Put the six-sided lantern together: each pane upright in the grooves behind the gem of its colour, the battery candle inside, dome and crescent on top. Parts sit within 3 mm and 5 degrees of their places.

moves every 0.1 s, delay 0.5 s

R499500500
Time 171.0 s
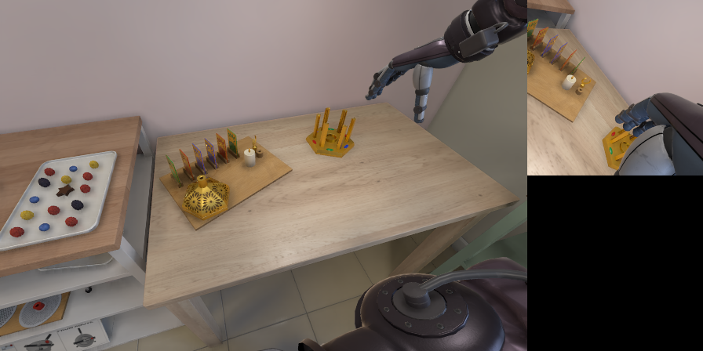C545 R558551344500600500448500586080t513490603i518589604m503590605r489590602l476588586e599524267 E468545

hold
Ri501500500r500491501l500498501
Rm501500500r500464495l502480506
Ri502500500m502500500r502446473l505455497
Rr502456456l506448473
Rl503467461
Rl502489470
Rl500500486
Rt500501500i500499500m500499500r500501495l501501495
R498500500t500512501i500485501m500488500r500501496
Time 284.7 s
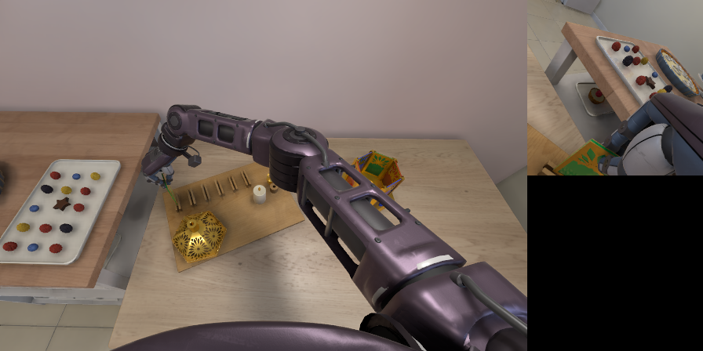C556 R434624330494600499406494466000t512532605i520542605m506544606r492534552l483533548e512572306 E500556

R529487498500519500500
R534491499499518500500
R537495499499518500500t503515495i499497499r499501499l500501499
R539497499499519500500
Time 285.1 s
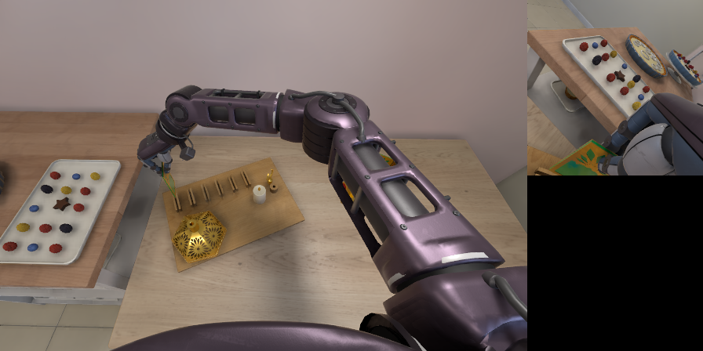C556 R440609330494600500400494495000t512532605i520542605m507544606r492534550l482533545e528558313 E500556

R540497498499519500500
R540497499500519500500
R541498500500519499500r500501499l500501499
R540498500500519499500
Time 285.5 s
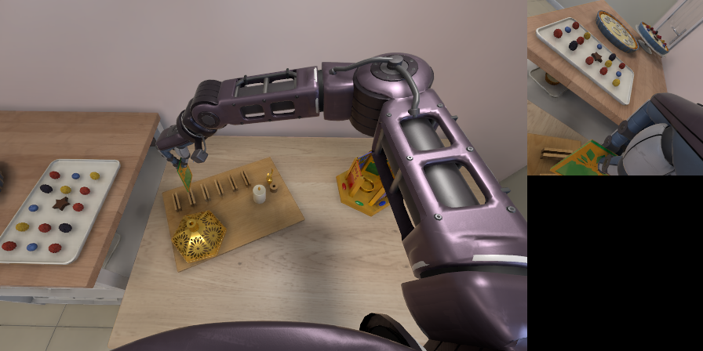C556 R452605330494600502402493519000t512532605i520542605m507544606r492534549l482534544e540549314 E500556

R539498499500518500500e534501488
R540498499500518500500e531499487
R540498499500519499500
R540498500499519499500
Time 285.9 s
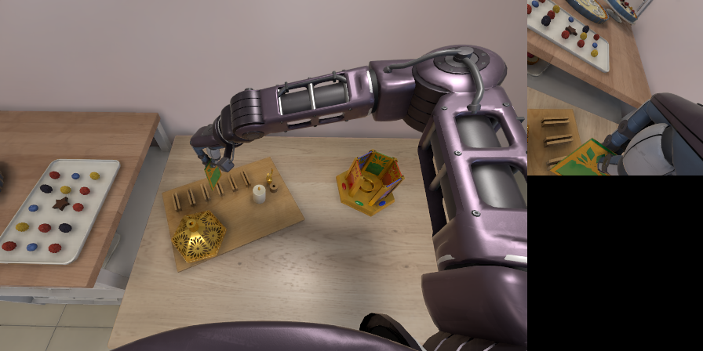C556 R470604330494600504412493546000t512532605i520542606m507544606r491535548l482534543e556545312 E500556

R539499500499518499500
R540498500500518499500
R540498499500518500500
R540497499500519500500
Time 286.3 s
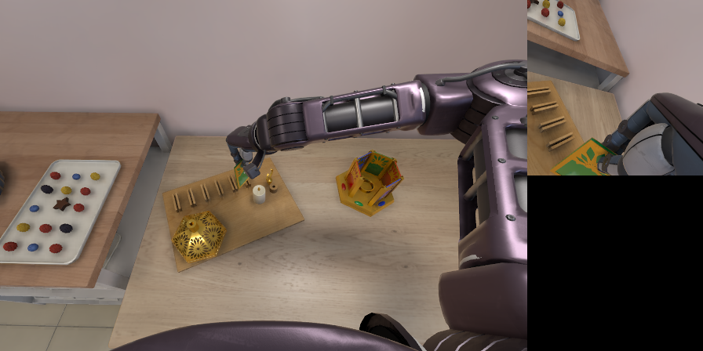C556 R488605330495600506428492569000t512532605i520543606m507544606r492535547l482535543e572548306 E500556

R539498500500519499500e523497480
R539498500500518499500
R539497500500518499500
R540498500500518499500
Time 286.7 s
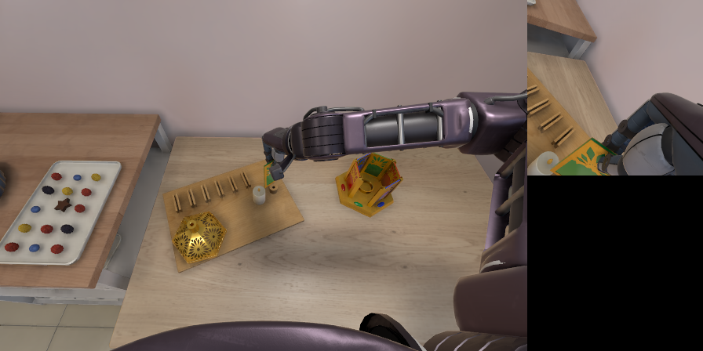C556 R506604330497600506450493586000t512532605i520543606m507544606r492535547l482535543e584549299 E500556

R540498500500519500500
R540498500500519500500
R539498500500518499500
R539498500500518499500
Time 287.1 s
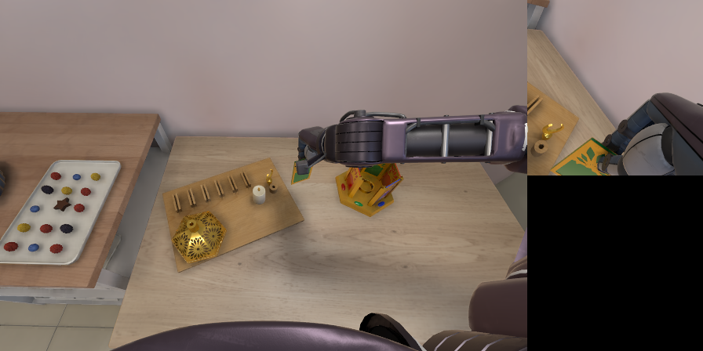C556 R524603330498600507477493597000t513532605i520543606m507544606r492535547l482535543e595549289 E500556

R539497500500518499500e511498478
R537498500500519500500e511497480
R533498500500518500500e506497485
R530500500500517499500e505492489
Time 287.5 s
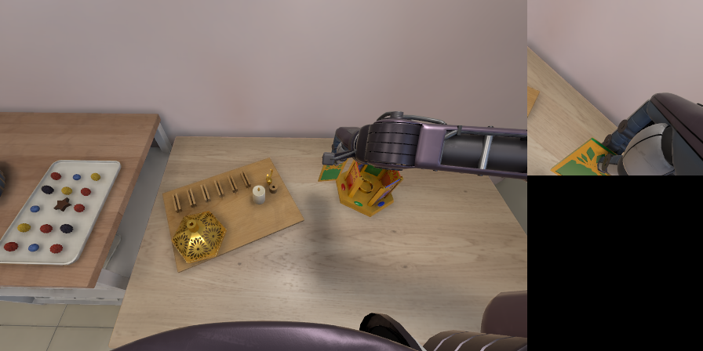C556 R543602330500600507505493600000t513532605i520543606m507544606r492535547l482535543e603550278 E500556

R526500500500516499500e501488494
R521502500500512499500e502491494
R515503500500506499500
R508502500500502500500
